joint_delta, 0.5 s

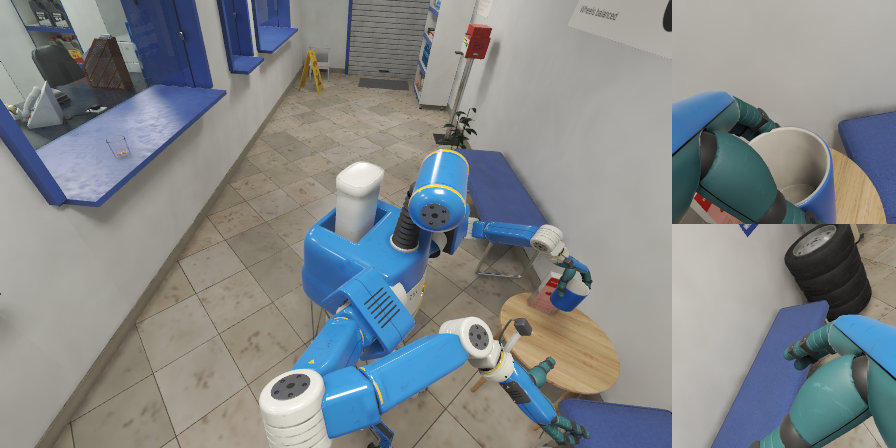R joints -30 116 61 144 -113 58 -12, 469 -166 1069, 63 69 -35, 64 -72 -28, 96, tips 15 -12 123, 21 106 124, 4 106 125. L joints 9 57 11 125 39 -87 78, 543 388 857, 38 -31 -87, -68 -73 -4, 72, tips 15 0 125, 21 -86 126, 4 -88 126. Torso joints 428. Base. Camera 229 -606 1665, -42 63 -66, 81 59 4

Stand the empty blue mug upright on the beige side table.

R500499500501500500500500 L530440405369314542591485t503469501i499530495m502515498 B500500500
